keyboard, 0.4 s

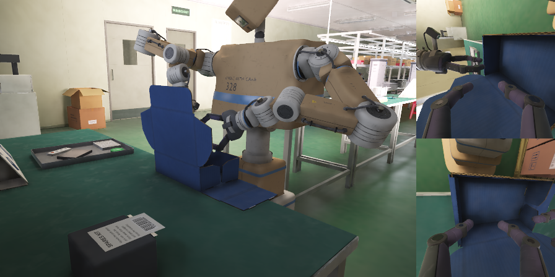R -86 240 1021, 9 95 -31, 66 -29 -70, 45, tips 0 -31 146, 0 31 147. L -10 209 934, -74 42 53, 29 91 -31, 46, tips 0 31 146, 0 -31 146. Base. Camera 1159, 0 23 97, 100 -1 0

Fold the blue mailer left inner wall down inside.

R> d20 f55 s36 k3 q1 l5 x1 L> d93 f9 s62 i1 q6
